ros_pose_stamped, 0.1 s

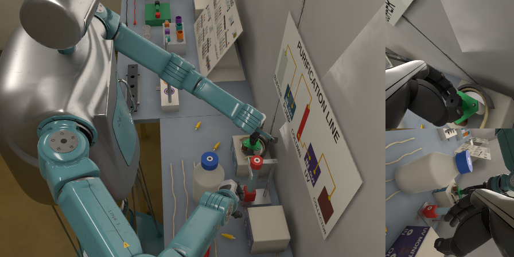R 428 -202 179, 47 -4 -88, 8 100 0, 35, tips 15 22 124, 21 72 125, 4 71 125. L 528 67 145, -1 0 -100, -45 -89 0, 23, tips 15 -28 124, 21 -66 125, 4 -65 125. Base. Camera 252 -710 1146, 6 64 -77, 100 -8 1
right_pose: {position: {x: 0.4276, y: -0.2017, z: 0.1789}, orientation: {x: 0.040, y: 0.969, z: -0.011, w: 0.242}}
right_gripper: {position: 0.0350}
right_thumb: {thumb_x: 0.0152, thumb_y: 0.0217, thumb_z: 0.1241}
right_index: {index_x: 0.0211, index_y: 0.0720, index_z: 0.1251}
right_middle: {middle_x: 0.0042, middle_y: 0.0714, middle_z: 0.1253}
left_pose: {position: {x: 0.5281, y: 0.0671, z: 0.1445}, orientation: {x: 0.973, y: -0.230, z: -0.003, w: 0.000}}
left_gripper: {position: 0.0228}
left_thumb: {thumb_x: 0.0152, thumb_y: -0.0277, thumb_z: 0.1239}
left_index: {index_x: 0.0211, index_y: -0.0658, index_z: 0.1253}
left_middle: {middle_x: 0.0041, middle_y: -0.0652, middle_z: 0.1250}
base: {forward: 0.0000, left: 0.0000, turn_left: 0.000}

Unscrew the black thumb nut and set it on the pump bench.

right_pose: {position: {x: 0.4277, y: -0.2018, z: 0.1790}, orientation: {x: 0.041, y: 0.969, z: -0.011, w: 0.242}}
right_thumb: {thumb_x: 0.0153, thumb_y: 0.0210, thumb_z: 0.1243}
right_index: {index_x: 0.0210, index_y: 0.0711, index_z: 0.1254}
right_middle: {middle_x: 0.0042, middle_y: 0.0716, middle_z: 0.1254}
left_pose: {position: {x: 0.5281, y: 0.0678, z: 0.1443}, orientation: {x: 0.972, y: -0.235, z: -0.003, w: 0.000}}
left_gripper: {position: 0.0087}
left_thumb: {thumb_x: 0.0152, thumb_y: -0.0296, thumb_z: 0.1234}
left_index: {index_x: 0.0215, index_y: -0.0648, index_z: 0.1249}
left_middle: {middle_x: 0.0037, middle_y: -0.0646, middle_z: 0.1245}
